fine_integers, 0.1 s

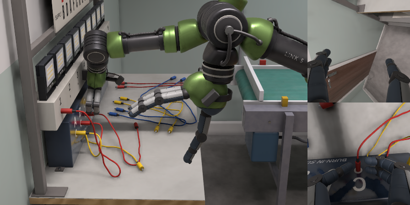R 621 -275 83, 12 5 -99, -4 100 5, 24, tips 0 -21 130, 12 20 130, -12 20 131. L 389 252 260, 71 7 -70, -70 -7 -71, 126, tips 0 75 145, 12 -74 147, -12 -74 147. Base. Camera 367 1064 645, 5 -93 -37, -100 -4 -2
62090,-27479,8332,-545,30168,780,2352,0,-2087,12952,1152,1974,13046,-1151,1975,13062,38938,25161,26031,-18270,16540,-6908,12610,0,7518,14543,1152,-7405,14655,-1151,-7405,14655,0,0,0

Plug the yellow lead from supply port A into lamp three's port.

59939,-26994,9462,2865,29897,671,2310,0,-2058,12938,1152,2013,13017,-1151,2022,13036,38920,25169,26037,-18276,16543,-6910,12610,0,7519,14543,1152,-7410,14652,-1151,-7410,14652,-12,0,-1
